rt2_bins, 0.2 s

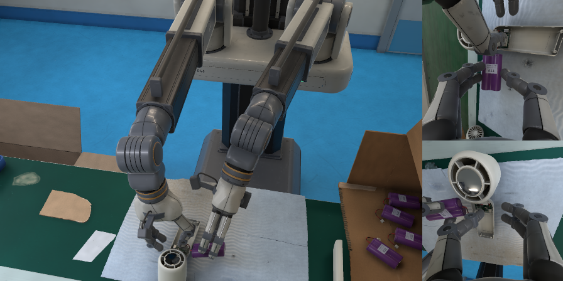R 736 -109 795, 7 16 -98, 2 -99 -16, 29, tips 0 -23 145, 12 23 147, -12 23 147. L 738 -24 814, 52 -24 -82, -85 -2 -53, 28, tips 0 22 145, 12 -21 146, -12 -25 146. Camera 1151 61 1503, -72 -14 -68, -18 98 -1

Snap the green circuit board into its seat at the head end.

0 128 128 128 128 128 128 192 128 128 128 128 128 128 128 128 128 128 128 128 128 128 128 229 128 128 128 128 128 128 128 128 128
